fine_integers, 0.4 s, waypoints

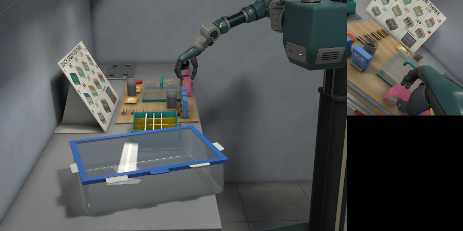R 349 -482 96, 0 0 -100, 98 -18 0, 31, tips 15 24 124, 24 70 125, 7 70 125, -10 40 66, -22 39 60. Base. Camera 976 1500 644, -26 -91 -33, -96 28 -2
34871,-48177,9559,-24072,-20130,-50,3083,1472,2423,12413,2352,6992,12543,677,7020,12502,-963,3987,6589,-2160,3867,5972,0,0,0

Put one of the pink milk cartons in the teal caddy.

34834,-48139,7834,-24087,-20128,-45,2492,1478,2723,12403,2359,6619,12552,664,6663,12508,-963,4087,6589,-2060,3867,5972,-3,1,4
